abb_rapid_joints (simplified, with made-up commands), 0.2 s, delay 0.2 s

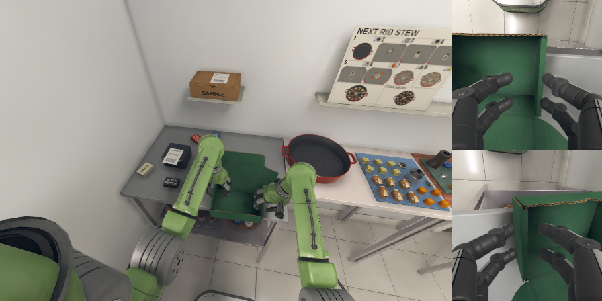R joints -7 -30 81 57 60 -124 -38, 472 -76 86, 9 30 -95, -7 95 29, 27, tips 18 -21 146, 18 22 147, -18 23 146, -18 -21 147. L joints -9 -20 85 43 56 -138 -25, 489 117 106, 0 -5 -100, -3 100 -5, 36, tips 19 26 147, 18 -26 147, -18 -26 146, -18 26 147. Torso joints 784. Base. Camera 112 14 752, 68 12 -72, 18 -98 0
T_ROB_R: MoveAbsJ [-7.3,-30.0,81.1,56.7,60.0,-124.3,-38.5], v10, fine, tool0;
T_ROB_R: g_MoveTo 27.0;
T_ROB_R: Set_thumb [18.5,-21.4,146.4];
T_ROB_R: Set_index [18.4,21.6,146.6];
T_ROB_R: Set_middle [-18.4,22.6,146.3];
T_ROB_R: Set_ring [-18.4,-21.4,146.8];
T_ROB_L: MoveAbsJ [-9.4,-19.6,84.9,43.5,55.8,-138.2,-25.1], v10, fine, tool0;
T_ROB_L: g_MoveTo 35.9;
T_ROB_L: Set_thumb [18.8,26.3,146.7];
T_ROB_L: Set_index [18.4,-25.7,146.6];
T_ROB_L: Set_middle [-18.4,-26.1,146.3];
T_ROB_L: Set_ring [-18.4,26.3,147.0];
Set_torso [784.1];
Set_base [0.0,0.0,0.0];

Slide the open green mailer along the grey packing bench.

T_ROB_R: MoveAbsJ [-16.4,-26.2,74.0,55.7,42.2,-119.2,-35.3], v200, fine, tool0;
T_ROB_R: g_MoveTo 13.3;
T_ROB_R: Set_thumb [18.5,-13.5,146.4];
T_ROB_R: Set_index [18.4,13.9,146.7];
T_ROB_R: Set_middle [-18.4,16.4,146.3];
T_ROB_R: Set_ring [-18.4,-11.9,146.9];
T_ROB_L: MoveAbsJ [-11.1,-22.2,87.9,43.8,54.6,-140.9,-22.4], v60, fine, tool0;
T_ROB_L: Set_thumb [18.9,26.2,146.7];
T_ROB_L: Set_index [18.4,-26.2,147.3];
T_ROB_L: Set_middle [-18.4,-26.3,146.2];
T_ROB_L: Set_ring [-18.4,26.2,147.1];
Set_base [0.0,-0.1,0.0];
